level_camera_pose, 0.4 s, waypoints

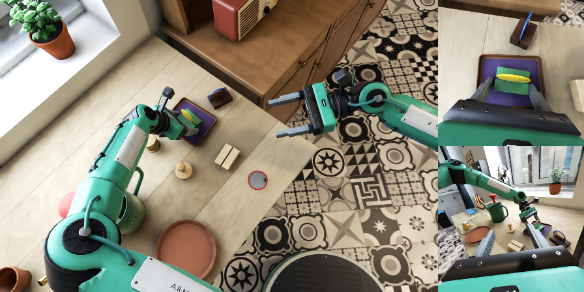R 92 601 305, -98 17 -13, -13 -1 99, 73. L -172 797 401, 39 83 39, 70 0 -71, 79. Camera 816, -7 93 37, 100 8 0
R523650326402517487487499599073 L457699350539583539570500429079

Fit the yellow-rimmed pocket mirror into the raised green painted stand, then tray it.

R523650326402518487487499599073 L454691347539583539570500429090
